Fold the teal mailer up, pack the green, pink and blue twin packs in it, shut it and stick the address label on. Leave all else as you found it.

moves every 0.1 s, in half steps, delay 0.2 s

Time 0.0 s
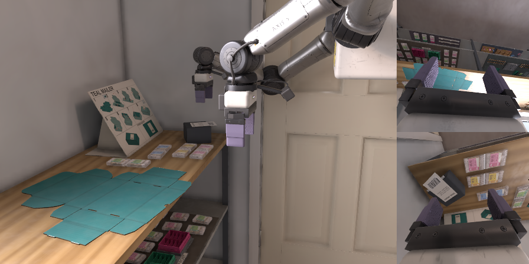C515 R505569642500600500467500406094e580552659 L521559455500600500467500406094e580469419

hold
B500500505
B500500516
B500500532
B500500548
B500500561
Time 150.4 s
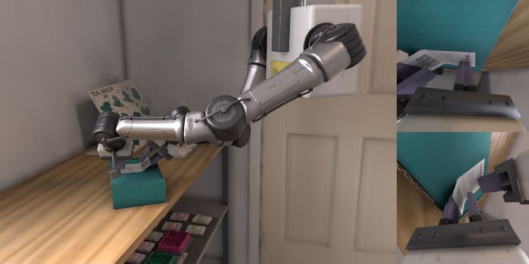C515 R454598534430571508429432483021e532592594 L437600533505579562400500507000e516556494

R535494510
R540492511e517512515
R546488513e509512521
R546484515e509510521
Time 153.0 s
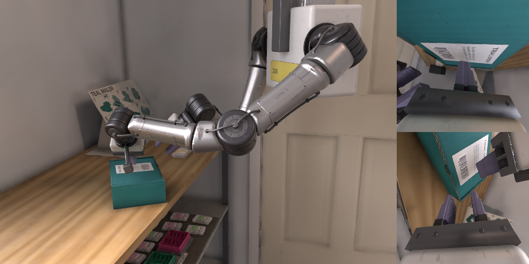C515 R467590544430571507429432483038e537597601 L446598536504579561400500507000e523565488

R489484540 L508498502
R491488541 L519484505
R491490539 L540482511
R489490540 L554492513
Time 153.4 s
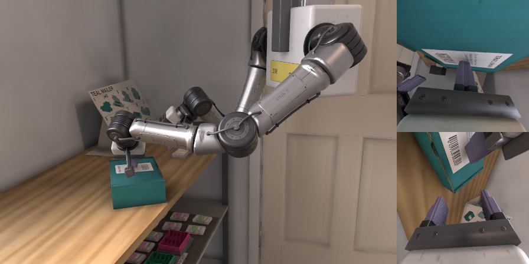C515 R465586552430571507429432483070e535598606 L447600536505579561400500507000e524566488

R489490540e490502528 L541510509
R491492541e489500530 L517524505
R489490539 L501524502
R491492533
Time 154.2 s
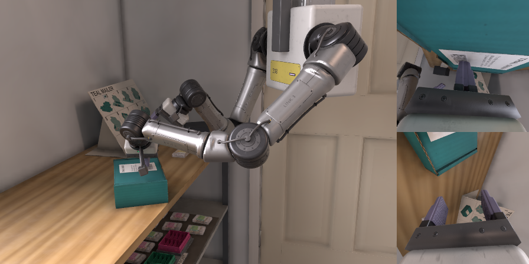C515 R461582568430571507429432483070e533599616 L455600539505579561400500507000e530572484

R497496512 L518474443
L527496427
L523524440
L511540468
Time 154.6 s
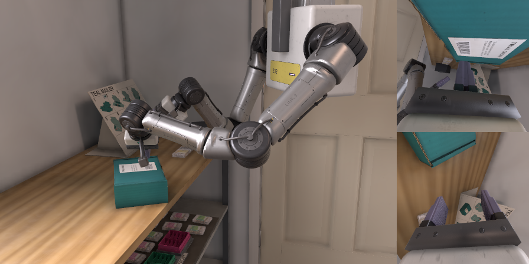C515 R460581572430571507429432482070e533599619 L457592533504579561400500507000e531570478

L503542490
L501532498
L498520499
L498512499
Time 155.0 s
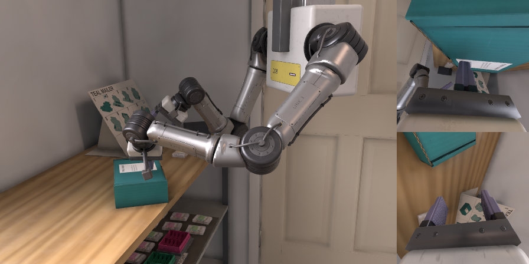C515 R460581572430571507429432482070e533599619 L460598524505579562400500507000e536573474

L500508500
hold
hold
hold
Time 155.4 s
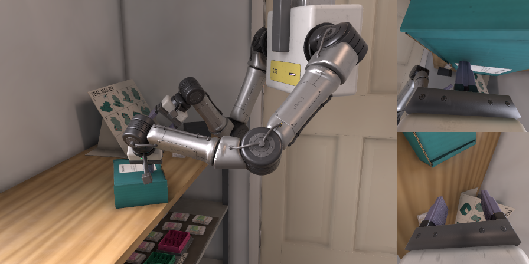C515 R460581572430571507429432483070e533599619 L460600524505579562400500507000e536573474

L504474495500500500540
L510440488500500500540
L520418466499500502540
L533420443498500499540
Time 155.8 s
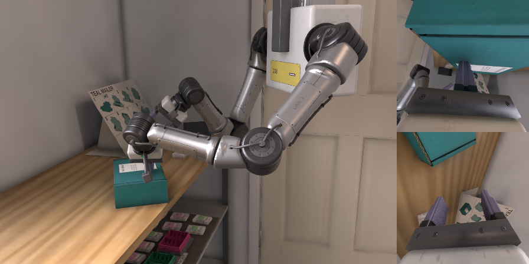C515 R461581572430571507429432482070e533599619 L461597523505578562400500507000e536573474

L544424433500500500540
L543428435500500500540e529476440
L536442446501500498540
L526456458501500498537
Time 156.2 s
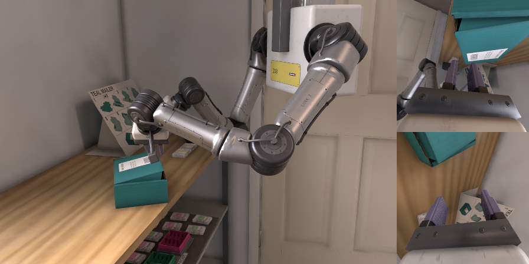C515 R460581572430571507429432483070e533599619 L467580512504579561400499507028e540569464

L515474475
L507486490
hold
hold
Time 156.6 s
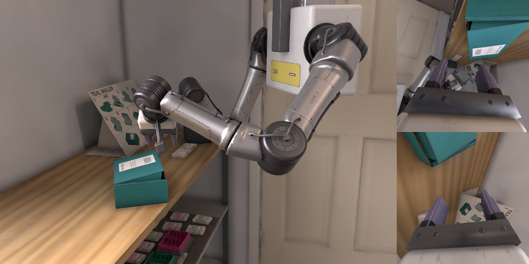C515 R460581572430571507429432483070e533599619 L472572504504579561400500507064e544565456

hold
L492522521500502500460
L484542543500504500460
L479556561500504500460
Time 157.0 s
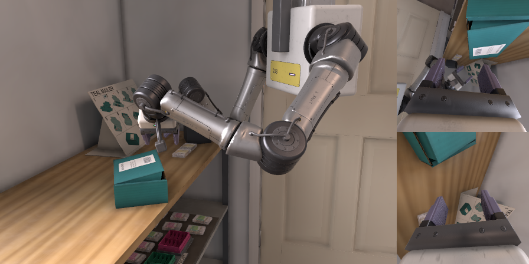C515 R460581572430571507429432483070e533599619 L472572504504579561400500507070e543565456

L478556562500504500460
L481552553500504500460
L484544543500502500460
L491544526499500502460
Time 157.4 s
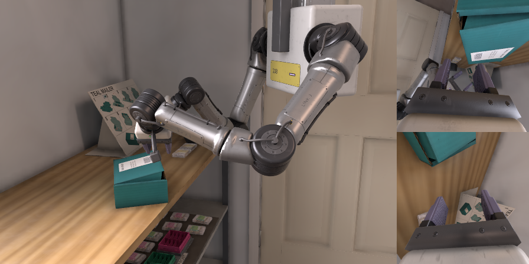C515 R460581572430571507429432482070e533599619 L468583516507579561401501510045e540569463

L497548512499500502500
L501550502
L500544500
L500536500
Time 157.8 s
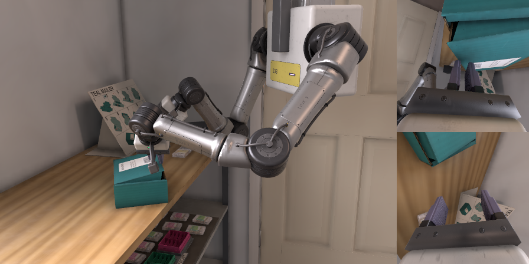C515 R460581572430571507429432482070e533599619 L466593521507579561401500511009e539572468

L500528500
L500522500
L500516500
L500510500
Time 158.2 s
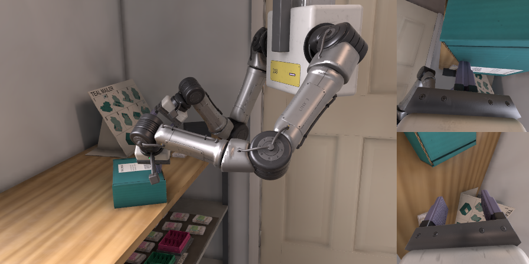C515 R460581572430571507429432483070e533599619 L466600521507579561401500511000e541574469

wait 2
L500504500
L500500500
R500500500 L500494500
L500486500
L500478500
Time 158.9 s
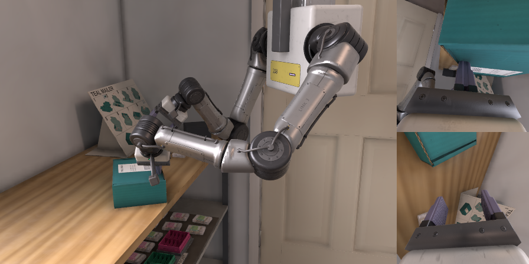C515 R460581572430571507429432482070e533599619 L466600521507579561401500511000e541575470

L502472499500500500540
L508454488500500500540
L515436475500500500540
L528430452500500500540
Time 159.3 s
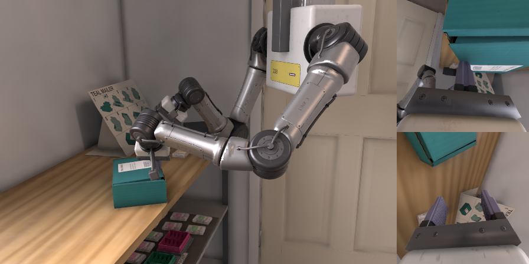C515 R460581572430571507429432483070e533599619 L467596521507579561401500511000e540574469

L541432437500500500540
L547436430501500498540
L544440433501500498540
L537450444500502500532e529470448
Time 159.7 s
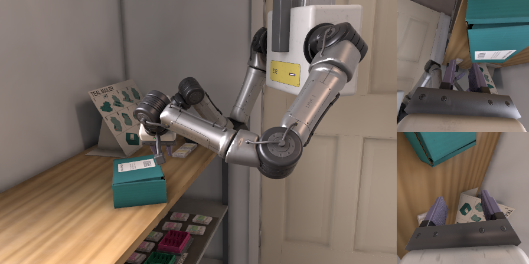C515 R460581572430571507429432483070e533599619 L473581510506579561401500511034e544570460

L527462456e524464451
L516478473e515474467
L507490490
L502498499
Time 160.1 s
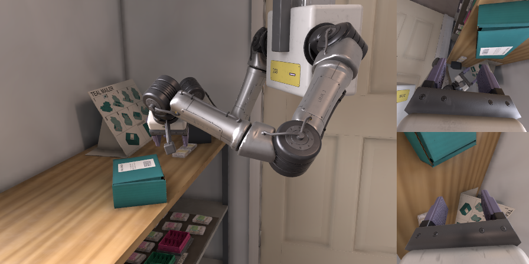C515 R460581572430571507429432483070e533599619 L480571499506579561401500511069e550564450

hold
hold
hold
hold
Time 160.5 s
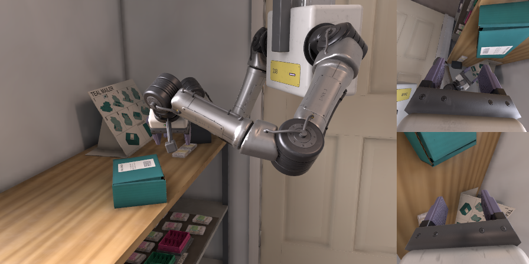C515 R460581572430571507429432482070e533599619 L480571499507579561401500511070e550562448

hold
L494524523
L487548546
L484568564
L481572567500502500500
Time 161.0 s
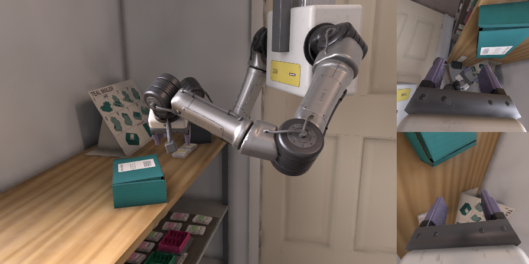C515 R460581572430571507429432483070e533599619 L480572500507579561401500511070e550563449

L482572564
L484566556
L490556545
L493546533
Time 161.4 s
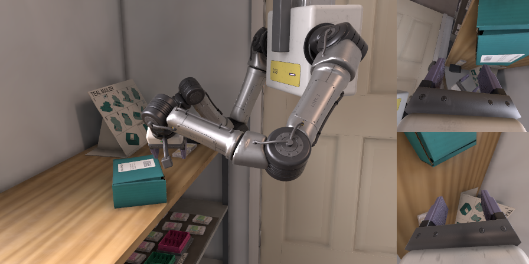C515 R460581572430571507429432483070e533599619 L476587514508579561401500513070e547570457

L497536518
L499528504
L501522498
L501518498
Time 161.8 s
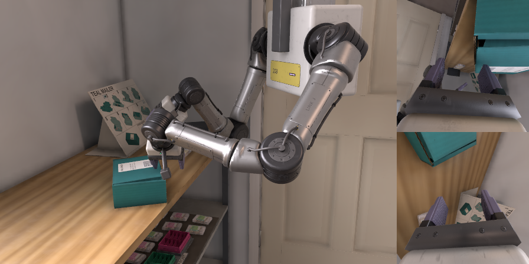C515 R460581572430571507429432482070e533599619 L475597521508579561401500512070e546574463

L500514500
L500512500
hold
hold
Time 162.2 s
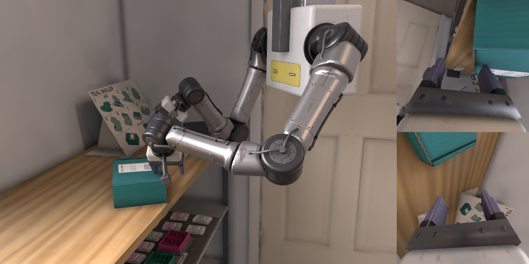C515 R460581572430571507429432483070e533599619 L475600521507579561401500512070e547575463

L500506500
L500504500
L500502500
L500500500
L500500500501500498500
L500498500
hold
L500498500
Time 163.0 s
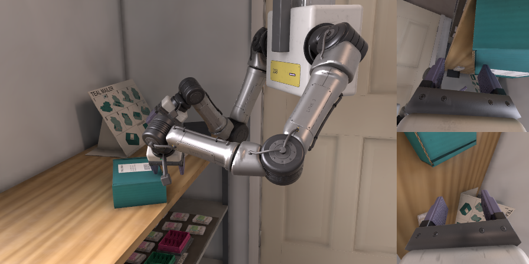C515 R460581572430571507429432482070e533599619 L475600521507579561401500513070e547575463

L500498500
L500496500
hold
L500498500
L500498500
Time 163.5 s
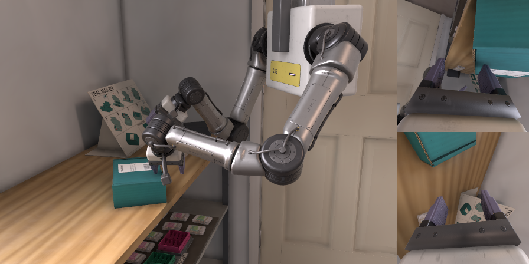C515 R460581572430571507429432483070e533599619 L475600521508579561401500512070e547575463

L500496500
L500496500
L500496500
L500494500
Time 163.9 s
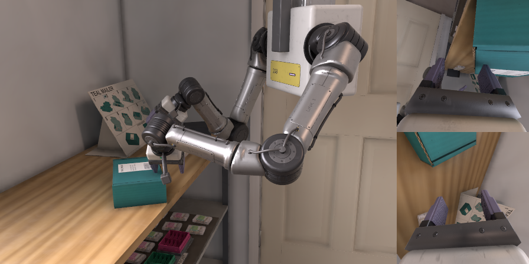C515 R460581572430571507429432483070e533599619 L475599521508579561401500512070e547575463

L500494500
hold
hold
hold
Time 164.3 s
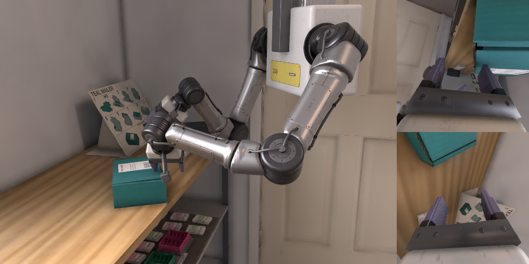C515 R460581572430571507429432483070e533599619 L475598521508579561401500512070e546574463

L502506501
L502512501
L504514501
L506512502
L506510502
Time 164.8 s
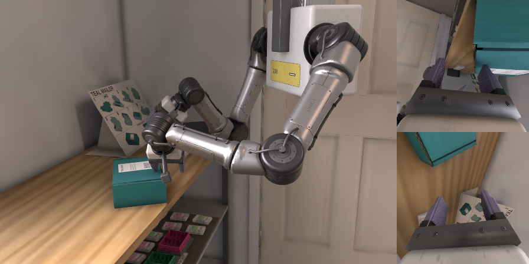C515 R460581572430571507429432483070e533599619 L475599521508579561401500512070e547575463

L506508502
L508506502
L510506503
L512506503
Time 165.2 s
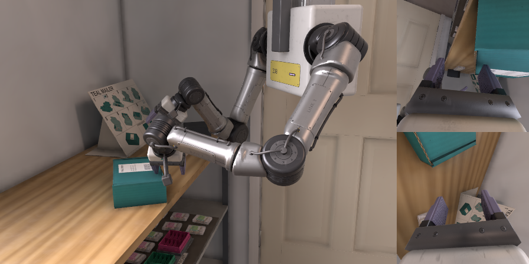C515 R460581572430571507429432483070e533599619 L475601521507579561401499512071e548576463

hold
L508506502
L506504502
L506502502
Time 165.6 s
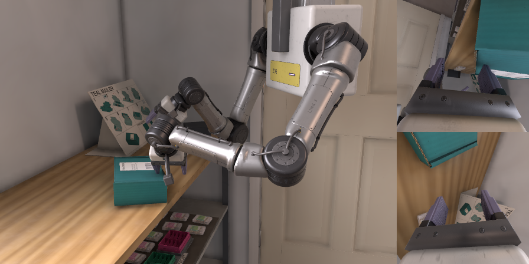C515 R460581572430571507429432483070e533599619 L476600521506579561401499512071e549576463

L506500502
hold
L500498500
L500496500
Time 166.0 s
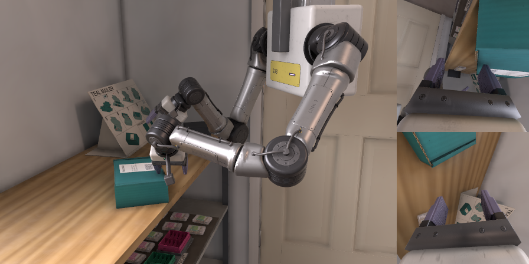C515 R460581572430571507429432483070e533599619 L477600521507579561401499512070e549576463

hold
L500496500
L498494499
L498494499
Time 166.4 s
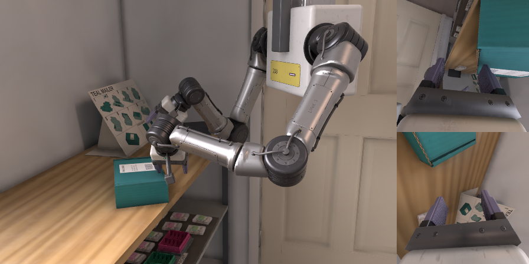C515 R460581572430571507429432483070e533599619 L477600521508579561401500512070e549576462

L500492500
L500490500
L500488500
L500488500
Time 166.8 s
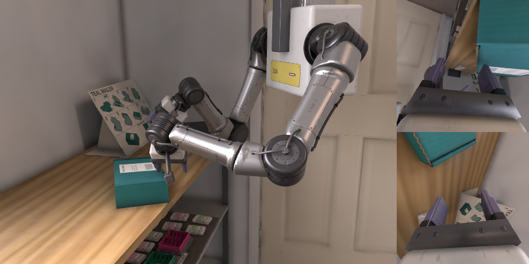C515 R460581572430571507429432483070e533599619 L477599521508579561401500512070e548575462

L500488500
hold
hold
hold
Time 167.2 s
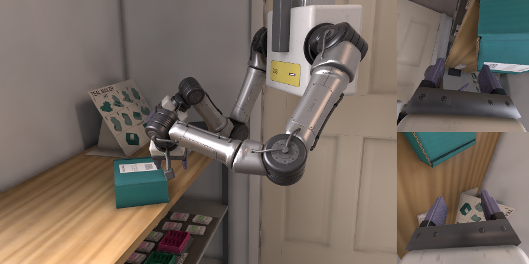C515 R460581572430571507429432483070e533599619 L477596521508579561401500512070e548575462

L512470493
L526442482500498500500
L540436461496484499500
L549450445494470498500
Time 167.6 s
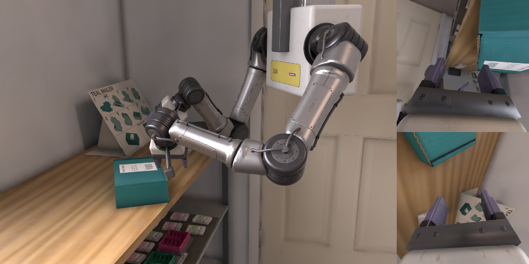C515 R460581572430571507429432482070e533599619 L478594521508579561401500512070e548574461

L557458437492462498500
L558460433492458498500
L557460431492458498500
L557462429493458496500
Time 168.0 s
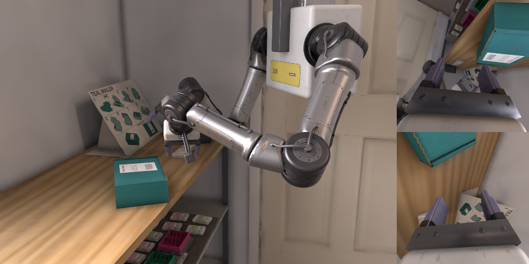C515 R460581572430571507429432483070e533599619 L487582511497581558400501494070e558571450

L557462431493460496500
L554466434492462498500
L547470445494468498500
L535476456494474498500
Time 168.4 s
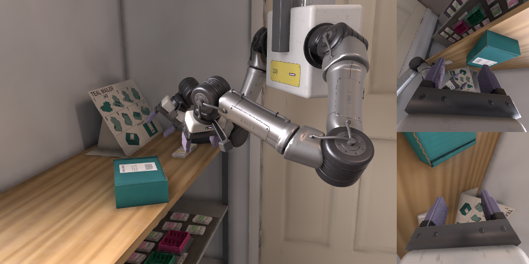C515 R460581572430571507429432483070e533599619 L499574496482585550407501464070e575564437

L520486474496486499500
L507494490498494499500
L502500499
hold
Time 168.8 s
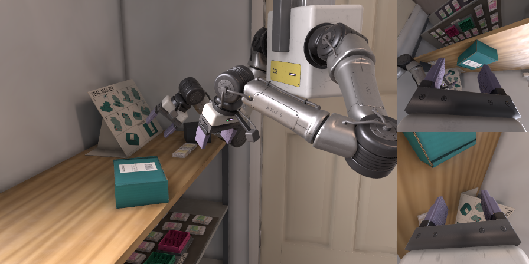C515 R461581572430571507429432483070e533599619 L507569486473587542415500447070e586557430

hold
hold
L500500500
hold
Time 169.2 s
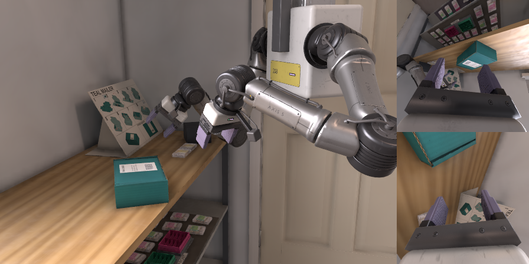C515 R460581572430571507429432483070e533599619 L507569486473587542415500447070e587557430

hold
hold
hold
hold
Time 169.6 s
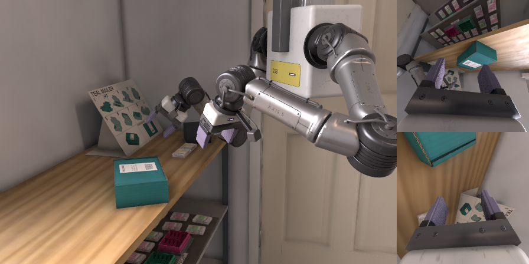C515 R460581572430571507429432483070e533599619 L507569486473587542415500447070e587557430

hold
hold
hold
hold
